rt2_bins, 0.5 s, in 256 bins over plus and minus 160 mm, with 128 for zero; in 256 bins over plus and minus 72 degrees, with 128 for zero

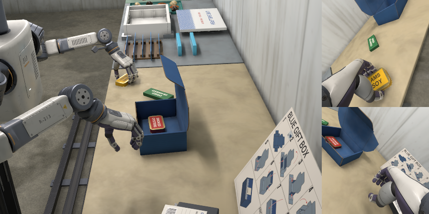R 448 -270 173, 8 3 -100, 94 34 9, 32, tips 15 23 124, 21 71 125, 4 71 125, -12 71 121, -27 73 109. L 385 523 16, 0 0 -100, -85 53 0, 53, tips 15 -11 124, 21 -79 126, 4 -80 125, -13 -80 121, -27 -90 109. Base. Camera 565 -1289 843, -1 88 -48, 100 -2 -4

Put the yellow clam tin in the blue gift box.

0 128 128 128 128 128 128 170 128 128 128 128 128 128 128 128 128 128 128 128 128 128 128 138 98 174 128 128 133 154 128 128 128 128 128 128 128 128 128 128 128 128 128 128 128 128 128 128
